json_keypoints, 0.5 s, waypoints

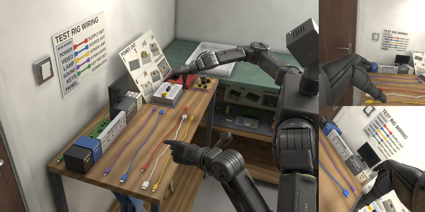R 587 -204 178, 38 -2 -93, 89 27 36, 60, tips 13 -11 103, 13 88 104, 5 36 63, -8 34 55, -18 33 50. L 401 298 241, 39 -72 -58, -92 -28 -28, 60, tips 13 11 103, 13 -88 104, 5 -36 63, -8 -34 55, -18 -33 50. Base. Camera 200 1020 851, 30 -80 -53, -93 -36 1
{"right": {"points": [542.3, -202.0, 289.2, 551.8, -215.0, 163.7, 623.1, -193.0, 192.3], "thumb": [12.7, -10.6, 103.2], "index": [12.8, 87.6, 104.3], "middle": [5.0, 36.3, 62.7], "ring": [-8.2, 33.6, 55.5], "little": [-17.8, 32.7, 50.3]}, "left": {"points": [354.5, 384.5, 310.0, 364.4, 287.1, 229.9, 438.1, 309.4, 252.0], "thumb": [12.7, 10.6, 103.2], "index": [13.0, -87.6, 104.3], "middle": [4.9, -36.3, 62.9], "ring": [-8.1, -33.9, 55.5], "little": [-17.8, -32.7, 50.3]}, "base": [0.0, 0.0, 0.000]}

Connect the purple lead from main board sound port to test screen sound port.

{"right": {"points": [547.0, -150.6, 272.6, 582.6, -230.9, 181.6, 641.2, -177.2, 192.4], "thumb": [12.5, -10.3, 103.3], "index": [12.6, 89.0, 104.2], "middle": [5.0, 36.2, 62.9], "ring": [-8.2, 33.6, 55.3], "little": [-17.6, 32.7, 50.3]}, "left": {"points": [354.5, 384.7, 309.7, 364.2, 287.2, 229.7, 438.1, 309.5, 251.7], "thumb": [12.6, 10.3, 103.3], "index": [13.6, -89.0, 104.3], "middle": [4.9, -36.3, 62.8], "ring": [-8.3, -34.2, 55.3], "little": [-17.6, -32.7, 50.3]}, "base": [0.0, -0.1, 0.000]}
